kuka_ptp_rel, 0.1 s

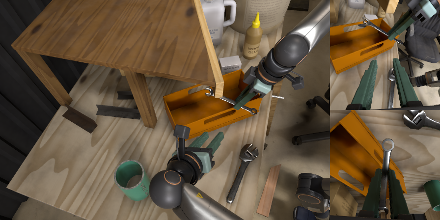R joints 120 27 -112 95 -83 67 -115, 529 -98 163, 37 6 -92, -2 100 6, 12. L joints 96 19 -91 35 -30 90 -58, 571 60 218, -18 -82 -54, -93 -4 37, 30. Torso joints 326. Camera 519 357 797, 28 -49 -83, -94 -33 -12

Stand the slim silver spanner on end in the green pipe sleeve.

R: PTP_REL {A1 0.13, A2 -1.65, A3 -1.33, A4 3.43, A5 -6.86, A6 -2.76, A7 7.57}
R: GRIP(0.0)
L: PTP_REL {A1 -1.30, A2 1.19, A3 0.81, A4 1.09, A5 1.77, A6 -1.68, A7 3.96}
